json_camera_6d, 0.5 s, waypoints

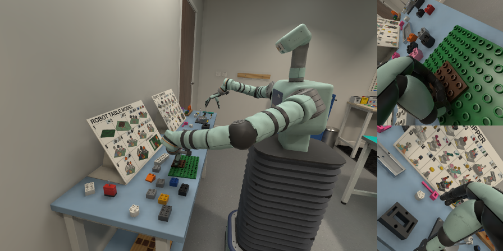R 184 -145 1337, -5 94 34, -98 -12 19, 81, tips 13 -10 103, 18 89 104, 3 90 105. L -54 194 857, -6 94 34, -14 33 -93, 0, tips 14 -33 88, 16 -41 90, 5 -37 57. Base. Camera 483, 5 -94 -33
{"right": {"position": [0.184, -0.145, 1.337], "rotation": [-0.214, 0.319, -0.923, -0.976, -0.118, 0.185], "gripper": 0.081, "thumb": [0.013, -0.010, 0.103], "index": [0.018, 0.089, 0.104], "middle": [0.003, 0.090, 0.105]}, "left": {"position": [-0.054, 0.194, 0.857], "rotation": [0.989, 0.100, -0.110, -0.137, 0.329, -0.934], "gripper": 0.000, "thumb": [0.014, -0.033, 0.088], "index": [0.016, -0.041, 0.090], "middle": [0.005, -0.037, 0.057]}, "base": [0.000, 0.000, 0.000]}

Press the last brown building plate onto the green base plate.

{"right": {"position": [0.181, -0.144, 1.337], "rotation": [-0.214, 0.320, -0.923, -0.976, -0.118, 0.185], "gripper": 0.081, "thumb": [0.013, -0.010, 0.103], "index": [0.018, 0.089, 0.104], "middle": [0.003, 0.089, 0.105]}, "left": {"position": [-0.054, 0.178, 0.852], "rotation": [0.989, 0.094, -0.114, -0.139, 0.329, -0.934], "gripper": 0.000, "thumb": [0.016, -0.042, 0.086], "index": [0.018, -0.034, 0.086], "middle": [0.005, -0.037, 0.054]}, "base": [0.000, 0.000, 0.000]}
